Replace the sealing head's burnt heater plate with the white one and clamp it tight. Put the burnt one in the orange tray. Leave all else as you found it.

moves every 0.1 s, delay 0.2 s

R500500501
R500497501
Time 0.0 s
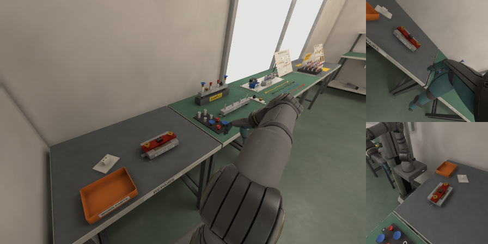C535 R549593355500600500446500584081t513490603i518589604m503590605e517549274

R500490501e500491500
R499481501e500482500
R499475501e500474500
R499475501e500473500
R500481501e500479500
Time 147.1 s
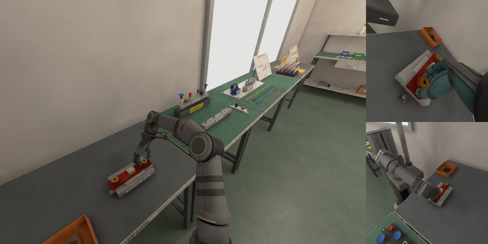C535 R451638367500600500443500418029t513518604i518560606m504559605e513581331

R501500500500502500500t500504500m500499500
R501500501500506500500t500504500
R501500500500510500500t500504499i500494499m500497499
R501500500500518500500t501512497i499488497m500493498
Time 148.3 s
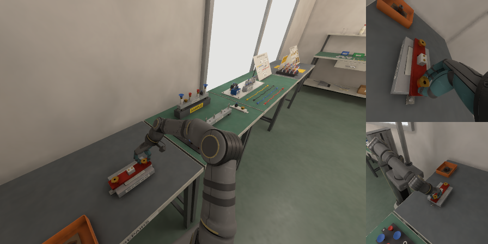C535 R451638367501600500400501500021t510522604i518556605m504555605e522562313

R502500501501561501500t507516495m500495498
R502499501501553501500t508518494i499488496m500494498
R501498501501537502500t508519494i499486496m500493498
Rt508520493i499485495
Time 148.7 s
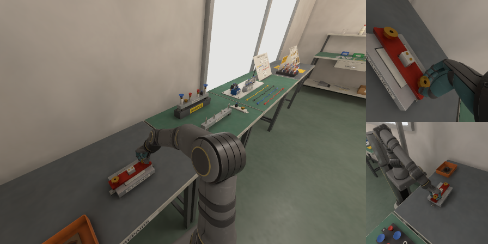C535 R451639367501600499427501568021t510523604i518557605m503555605e513553297

R500498501501509501500
Rt509520493
hold
Rt511521493
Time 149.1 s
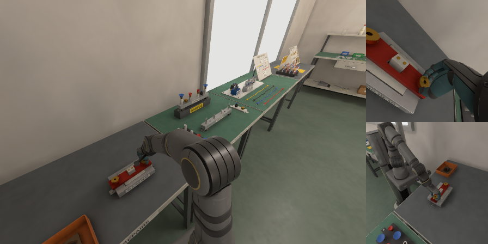C535 R451638367500600500436500576020t509523604i519556605m503555605e510552294

hold
hold
hold
R500499501499513500500
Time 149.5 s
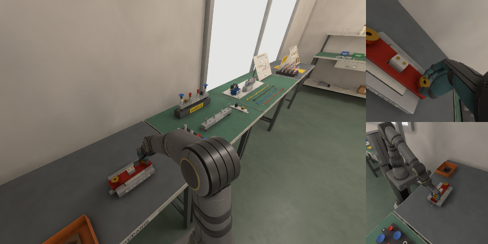C535 R451638367500600500436500576020t509523604i519556605m503555605e510552293

R500499500499525500500t512521492
R500499500499538500500
R500499500500546500500
R500499501501551500500e477503494
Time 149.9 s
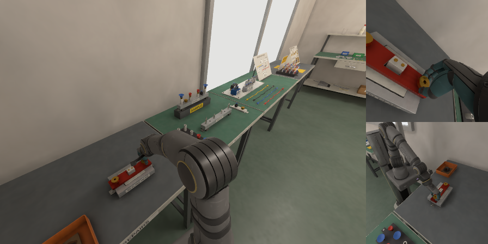C535 R451639367500600499451501587020t509523604i519556605m503555605e507552292

R500498501502544500500t513521492
R500498501502530500500
Rt516521492m500492497
hold
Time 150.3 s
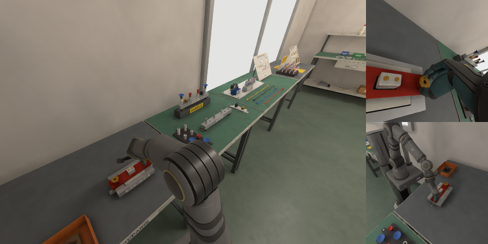C535 R451638367500600499495501600020t507523603i519556605m503555605e501553290

hold
hold
R499499501500503500500
R499499501500509500500t516522492i497485495m501495498
R499499501500516500500
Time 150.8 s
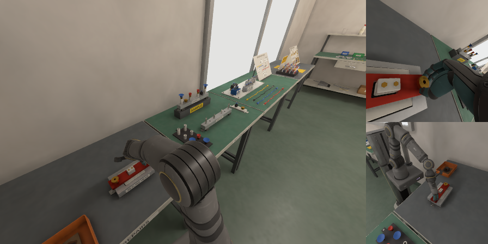C535 R451638367500600500499500600019t507523603i520556605m503554605e500553290

R499499501500524499500
R497499500500528500500
R496499500500522500500m500499499
R496499501500514500500
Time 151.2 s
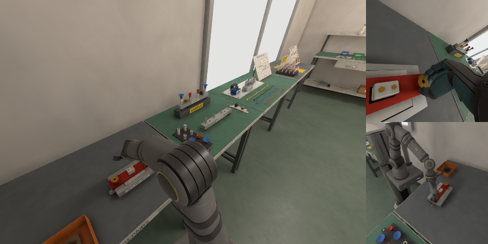C535 R452638367500600500516500599017t508523603i518555605m504551603e497554292

hold
R496499501
hold
hold
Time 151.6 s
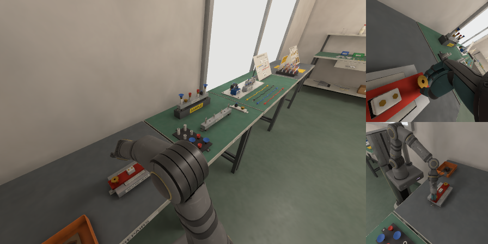C535 R452638367500600500531499595016t507524603i518555605m504551603e495555292

Rt513516496i499489497m500500501
Rt505505499i499496499m500499500
Rt500499500i500501500m500501500
Rt501499500i500501500
Rt503498500i500502500m500502500
Rt503498500i500502500m500502500
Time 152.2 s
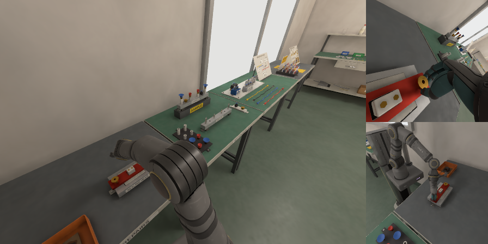C535 R452638367500600501531499595020t503523603i518557605m503552604e495555292

Rt505494500i500506500m500507500
Rt507491501i500508500m500512500
Rt507492501i500506500m500512501
Rt504496501m500507501
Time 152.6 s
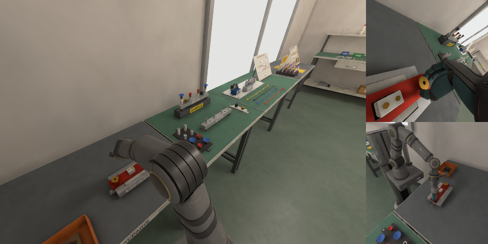C535 R451638367500600501531499595032t508516603i518562605m503560604e496555292

Rm500502501
hold
Rt501501500m500499500
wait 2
R500490500t500494500i500506500m500506500
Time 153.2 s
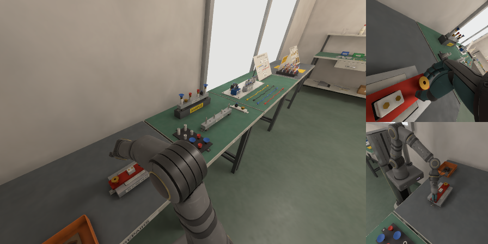C535 R451638367500600500531500595040t513513604i518565605m503566605e495555293

R500479500t500490500i500510500m500510500
R501462500i500509500
R503449498
R508440494
R513438487
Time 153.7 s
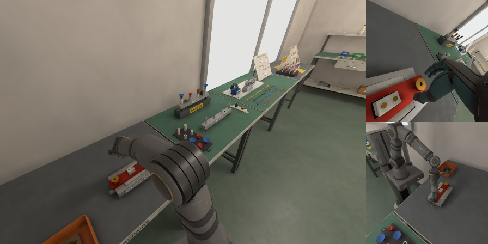C535 R451631367500600500531499595058t512504604i518574605m503575605e498553290

R522445478
R529454471
R532470469499500500500
R529483472
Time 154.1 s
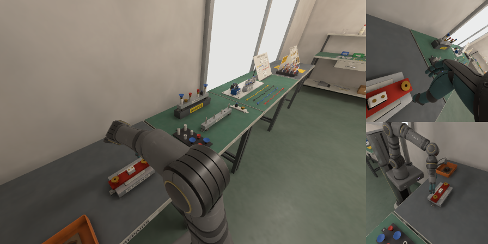C535 R456613363500600501531499595060t512503604i518575605m503576605e507550282

R520493481
hold
hold
R501500499
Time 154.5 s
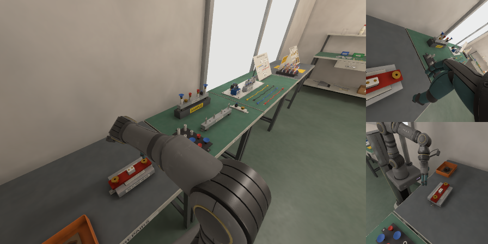C535 R464607354500600500531500595060t512503604i518575605m503576605e515549275

hold
hold
hold
hold
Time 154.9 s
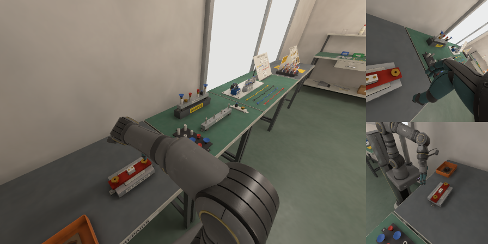C535 R464607354500600500531500595060t512503604i518575605m503576605e516549275

hold
hold
hold
hold
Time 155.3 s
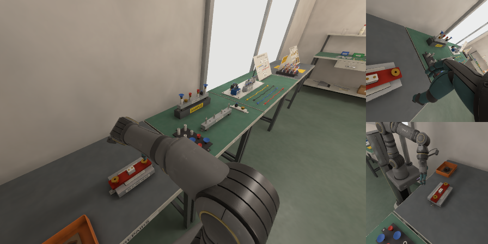C535 R464607354500600500531500595060t512503604i518575605m503576605e516549275

hold
hold
hold
hold
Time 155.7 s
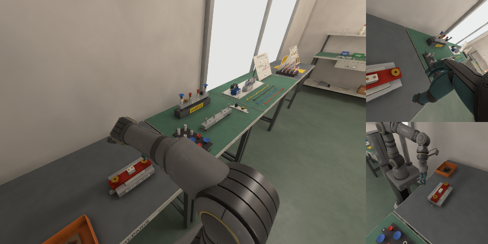C535 R464607354500600500531500595060t512503604i518575605m503576605e516549275

done
